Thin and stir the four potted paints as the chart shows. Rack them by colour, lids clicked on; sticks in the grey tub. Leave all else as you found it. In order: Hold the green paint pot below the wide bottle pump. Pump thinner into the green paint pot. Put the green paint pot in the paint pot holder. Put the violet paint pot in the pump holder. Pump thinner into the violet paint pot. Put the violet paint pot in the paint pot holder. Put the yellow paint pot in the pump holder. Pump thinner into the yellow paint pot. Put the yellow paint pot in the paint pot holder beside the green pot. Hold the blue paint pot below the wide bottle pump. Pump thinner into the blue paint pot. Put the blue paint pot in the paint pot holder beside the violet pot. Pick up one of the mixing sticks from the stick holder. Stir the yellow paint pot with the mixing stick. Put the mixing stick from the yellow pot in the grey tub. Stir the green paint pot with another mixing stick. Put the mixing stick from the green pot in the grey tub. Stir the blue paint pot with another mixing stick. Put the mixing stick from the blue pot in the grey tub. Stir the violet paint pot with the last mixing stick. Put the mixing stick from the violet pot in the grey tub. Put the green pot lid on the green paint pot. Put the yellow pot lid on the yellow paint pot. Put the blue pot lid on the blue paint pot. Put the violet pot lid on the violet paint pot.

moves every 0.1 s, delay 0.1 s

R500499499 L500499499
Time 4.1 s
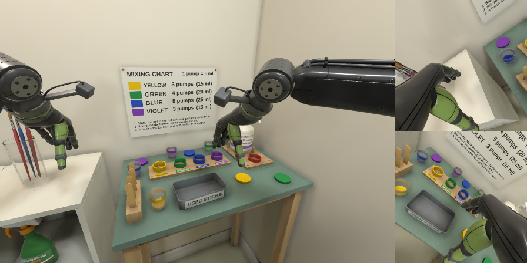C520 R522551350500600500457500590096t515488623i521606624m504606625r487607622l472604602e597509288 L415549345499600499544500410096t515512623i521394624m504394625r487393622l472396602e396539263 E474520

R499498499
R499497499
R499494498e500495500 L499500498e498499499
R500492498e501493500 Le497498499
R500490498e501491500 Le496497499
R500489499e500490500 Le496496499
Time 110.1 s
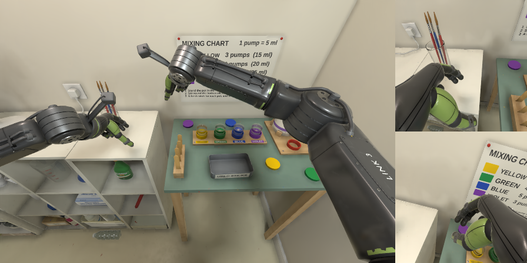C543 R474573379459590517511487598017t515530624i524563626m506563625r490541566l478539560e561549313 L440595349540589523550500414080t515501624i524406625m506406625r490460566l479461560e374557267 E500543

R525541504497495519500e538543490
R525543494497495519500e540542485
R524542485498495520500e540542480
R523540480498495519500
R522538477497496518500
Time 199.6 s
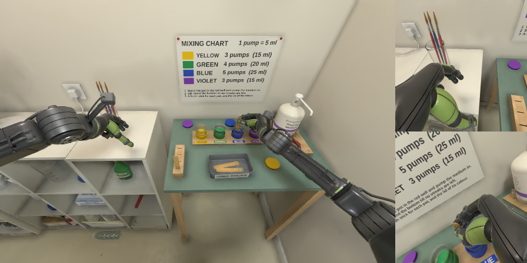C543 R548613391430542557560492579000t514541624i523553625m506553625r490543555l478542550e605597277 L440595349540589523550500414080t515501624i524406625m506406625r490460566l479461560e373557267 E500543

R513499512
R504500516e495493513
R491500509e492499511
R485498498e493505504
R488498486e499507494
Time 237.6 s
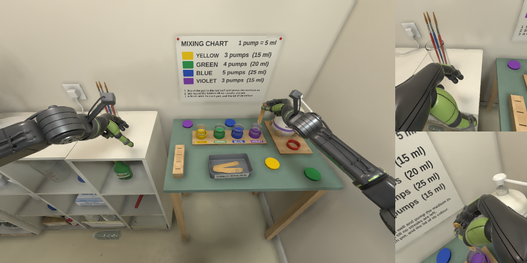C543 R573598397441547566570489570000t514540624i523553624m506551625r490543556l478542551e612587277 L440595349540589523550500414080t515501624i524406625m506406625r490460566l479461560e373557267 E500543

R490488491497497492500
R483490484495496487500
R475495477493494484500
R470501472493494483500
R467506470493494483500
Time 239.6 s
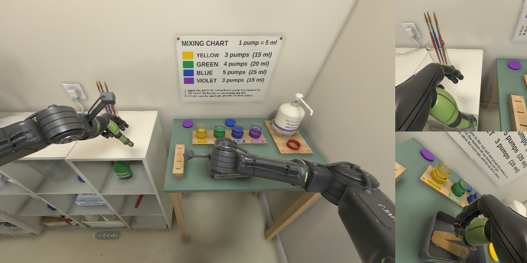C543 R522627348517597517511481598000t514540624i523552625m506551625r490543556l478542551e588587298 L440595349540589523550500414080t515501624i524406625m506406625r490460566l479461560e373557267 E500543

R501507499499499498500
hold
R501499499500500500500
hold
hold
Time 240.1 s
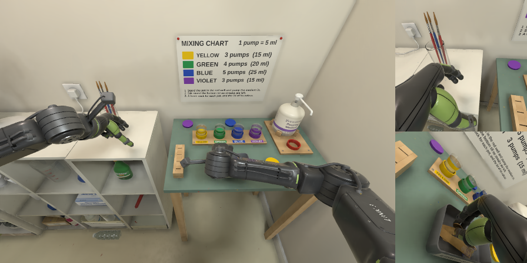C543 R522632348522596515508483598000t514540624i523552625m506551625r490543556l478542551e586588298 L440595349540589523550500414080t515501624i524406625m506406625r490460566l479461560e373557267 E500543

hold
R501498499t500509497i499495498m500495498
R501497499t500503499i500498499m500498499
R501496499t500499500i500501500m500501500
R501495499t500497500i500504500m500503500
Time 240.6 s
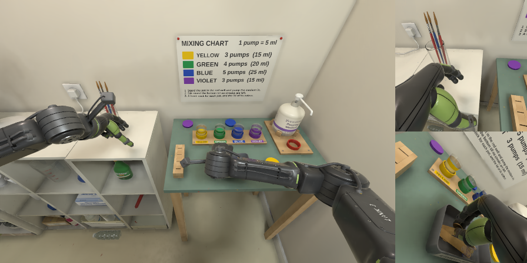C543 R522631348522596515508483598000t514539624i523552625m506551626r490543556l478542551e586588298 L440595349540589523550500414080t515501624i524406625m506406625r490460566l479461560e373557267 E500543

R501489499t500495500i500505500m500505500e500493504
R501483499t500483499i500517500m500519499r500498503l500499501
R504485500500502500500t500473500i500527501m500526500r500497504l501498505
R508490501500505501500t500466500i500529502m500535500r500498507l500499504
R519493503500510502500t501475500i500526500m500527500l500499503
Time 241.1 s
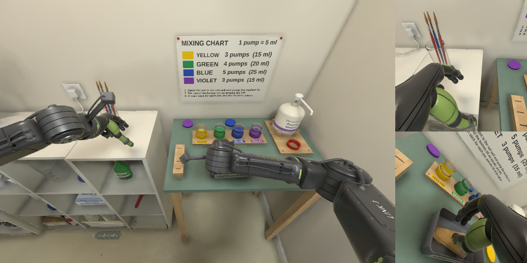C543 R523626348522596515509483598032t514523624i523570625m506570625r490541559l478540553e586585300 L440595349540589523550500414080t515501624i524406625m506406625r490460566l479461560e373557267 E500543

R530494504500514503500t501485500i500516499r500500504l500500502
R540495506501517504500
R545497507501518504500t500498500r500500502l501500502e521495490
R548498507500519503500
R548498507500519503500l500500502
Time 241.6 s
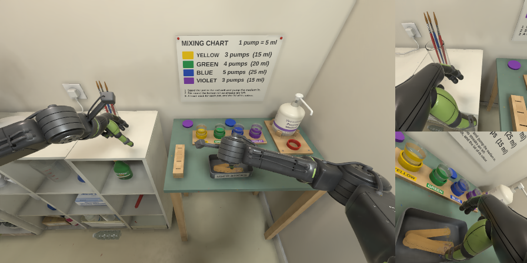C543 R539623351520598510535483592085t515496624i523597625m506597625r490540565l478540557e594584296 L440595349540589523550500414080t515501624i524406625m506406625r490460566l479461560e373557267 E500543

R548500505501519503500
R548499503501520504500l500500501
R548499500501519504500e519495487
R548499498501519503500
R547498495501519503500
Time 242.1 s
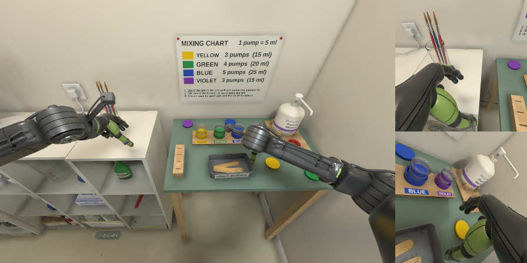C543 R564623353515599505566486574085t515497624i523597625m506597625r490540566l478540559e604583289 L440595349540589523550500414080t515501624i524406625m506406625r490460566l479461560e373557267 E500543

R546499492500519504500
R547499489500519504500
R547499488500519503500
R546499486501519503500e517492482
R546500484501519504500e517491481
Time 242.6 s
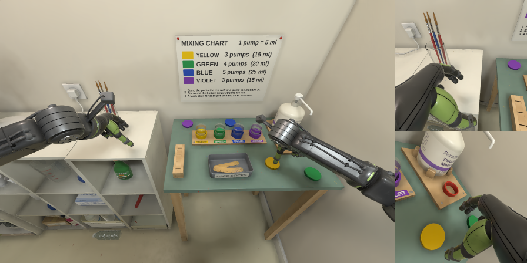C543 R589623349509600501588491546085t515497624i523597625m506597625r490540566l478540559e614581280 L440594349540589523550500414080t515501624i524406625m506406625r490460566l479461560e373557267 E500543

R544501484501519504500e515492482
R541503484500518503500
R537505486500518503500
R530508489500516503500
R519508493500511502500
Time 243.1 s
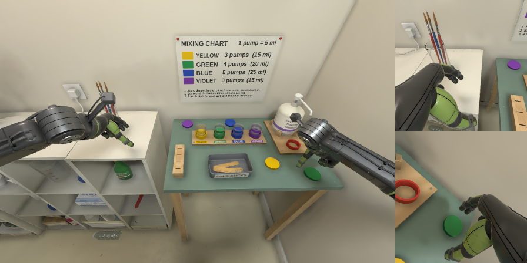C543 R611625342502600500599498513085t515497624i523597625m506597625r490540566l478540559e621578270 L439595349540589523550500414080t515501624i524406625m506406625r490460566l479461560e373557267 E500543

R509507496500507501500
hold
R500500499
hold
hold
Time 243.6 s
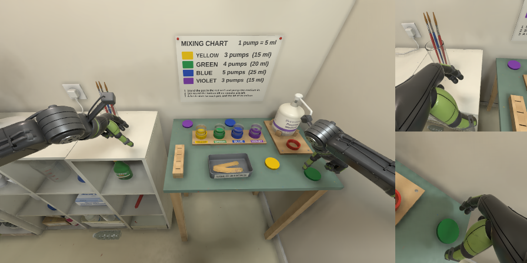C543 R616629340500600500600500501085t515497624i523597625m506597625r490540566l478540559e622578269 L439595349540589523550500414080t515501624i524406625m506406625r490460566l479461560e373557267 E500543

R500506499t500505500i500494500m500495500
R500513500
R500517500t500505500i500494500m500495500
R500517500501500500500t500504500i500494500m500495500
R500515500t500504500i500494500m500495500
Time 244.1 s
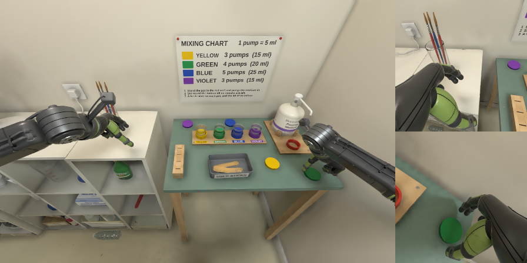C543 R617633340500600499600500501074t515502624i523591625m506592625r490540566l478540559e621580269 L440595349540589523550500414080t515501624i524406625m506406625r490460566l479461560e373557267 E500543

R500513499t500504500i501494500m500495500
R500508499t500504500i501494500m500495500
R500504499t500504500i500494500m500495500
Rt500504500i500495500m500495500
Rt500504500i500495500m500495500
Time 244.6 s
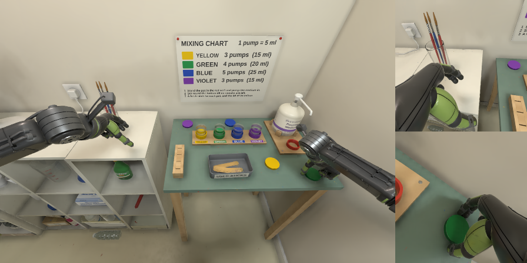C543 R617639341501600500600499501060t515507624i524581625m506585625r490540566l478540559e620582269 L440595349540589523550500414080t515501624i524406625m506406625r490460566l479461560e373557267 E500543

Rt500504500i500495500m500495500
Rt500499500i500501500m500495500
Rm500495500
Rm500495500
Rt500507500i499496500m500498500
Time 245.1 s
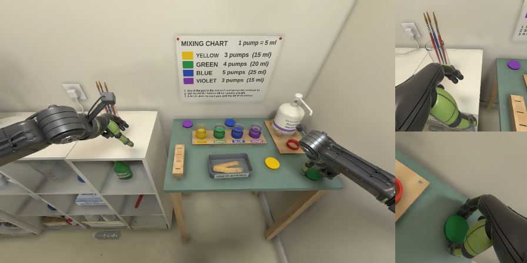C543 R617639341501600500600499501057t515508624i524580625m506580625r490540566l478540559e620582269 L440595349540589523550500414080t515501624i524406625m506406625r490460566l479461560e373557267 E500543

Rt501514499i499493499m500496499r500500497l501500498
Rt501521498i499489499m500492499
Rt502531494i499484497m500487496r500500497l501500497
R500499499t503535492i498482497m500485496r500500497
R500493499t503537491i498479496m500483495l501500498
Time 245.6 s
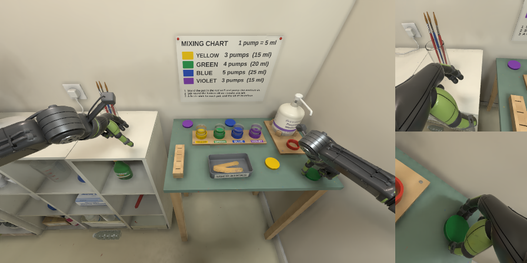C543 R617639341500600500600500501051t515511624i524578625m506578625r490540563l479540557e620582269 L440595349540589523550500414080t515501624i524406625m506406625r490460566l479461560e373557267 E500543

R499488499r500500497l500500498
R498484500500499500500i498478496m499483496l500500498
R494483504500496500500r500501497l500500498
R484481513500491500500
R473480523500487500500r500501498l500501498e490496520
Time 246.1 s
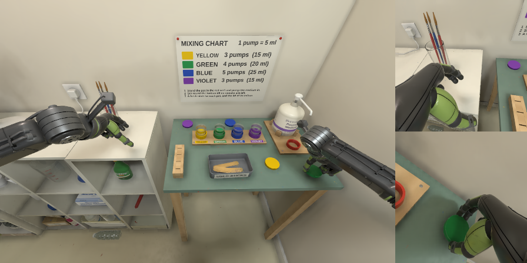C543 R615634341500600500600500504050t515512624i524578626m506577625r490540559l479540554e620581269 L439595349540589523550500414080t515501624i524406625m506406625r490460566l479461560e373557267 E500543

R464481531500485500500
R460484535500485500500
R458487536500486500500r500501499l500501499
R457489536500486500500
R456490535501486500500
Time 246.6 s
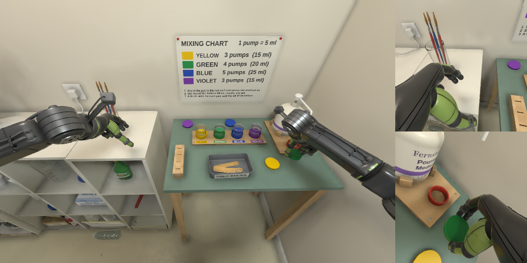C543 R597625358500600500596500529050t515512624i524578626m505577625r490541557l478541552e611581283 L440595349540589523550500414080t515501624i524406625m506406625r490460566l479461560e373557267 E500543

R456490534501485500500r500501499
R455490532501485501500e470494527
R454490530501486501500e468492526
R452489528501486500500e466492524
R451489526500486500500
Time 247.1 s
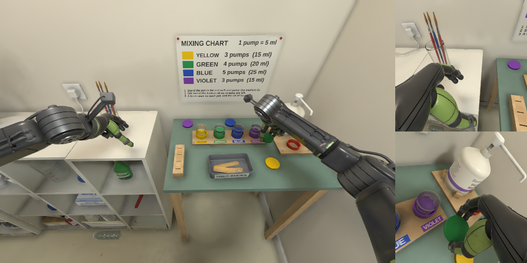C543 R573620376500600500585500553050t515512624i524578626m505577625r490542556l478542551e595578298 L440595349540589523550500414080t515501624i524406625m506406625r490460566l479461560e373557267 E500543

R450489524500486500500
R449489521501485501500
R449490518501485501500
R449491517501486500500
R451493516501486500500
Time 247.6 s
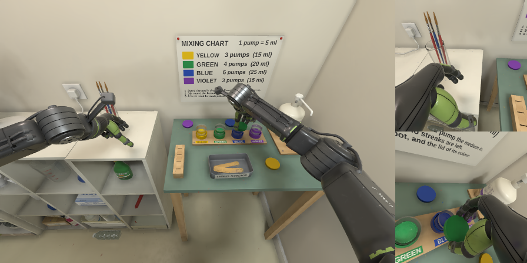C543 R546615389500600499567501574050t515512624i524578626m505577625r490542556l478542551e576574308 L440595349540589523550500414080t515501624i524406625m506406625r490460566l479461560e373557266 E500543

R456498514501486500500e465490508
R471503509501489501500
R486506504501493501500
R497505500
R500501499
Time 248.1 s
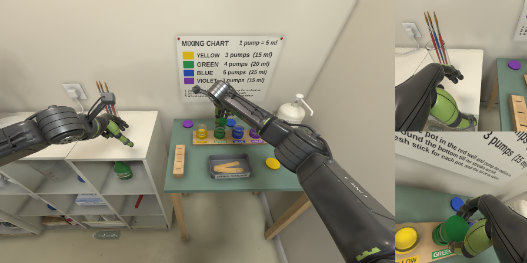C543 R527615395500600500550500587050t515512624i524578626m505577625r490542556l478542551e561571311 L440595349540589523550500414080t515501624i524406625m506406625r490460566l479461560e374557266 E500543

hold
hold
R503505498501500501500
R506512498503500501500
R506515499
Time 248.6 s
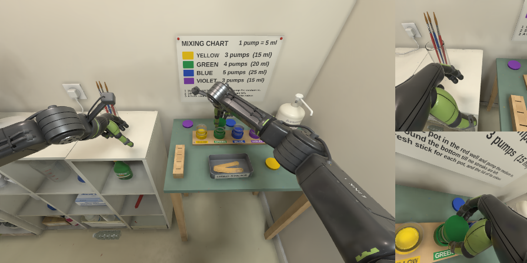C543 R526616396500600501549499587050t515512624i524578626m505577625r490542556l478542551e562572311 L440595349540589523550500414080t515501624i524406625m506406625r490460566l479461560e374557266 E500543

R503513499
R501510498
R501507498
hold
hold
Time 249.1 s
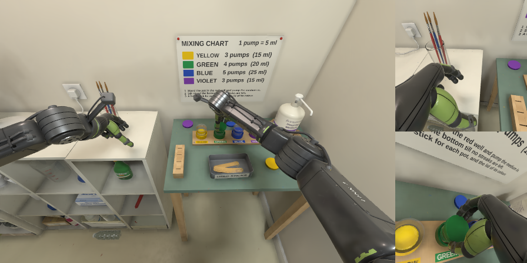C543 R527622396499600503549498587050t515512624i524578626m505577625r490542556l478542551e563576310 L440595349540589523550500414080t515501624i524406625m506406625r490460566l479461560e373557267 E500543

hold
R500499498503500498500
R498497496505500495500
R499500497504500496500
R500504498
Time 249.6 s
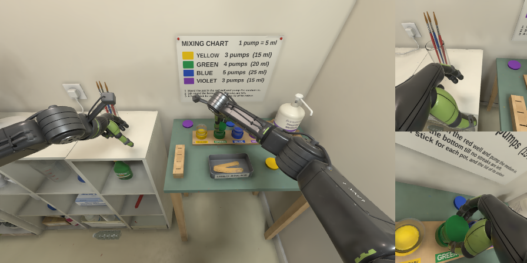C543 R527622395502600506549494587050t515512624i524578626m505577625r490542556l478542551e563576310 L440595349540589523550500414080t515501624i524406625m506406625r490460566l479461560e374557267 E500543

R502505498
hold
hold
hold
R501503499
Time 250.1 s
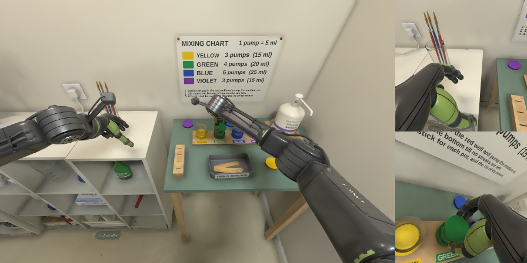C543 R527623395503600508549492587050t514512624i524578626m505577625r490542556l478542551e563577309 L440595349540589523550500414080t515501624i524406625m506406625r490460566l479461560e374557267 E500543

R501508499
R501510498
R501513498
hold
hold
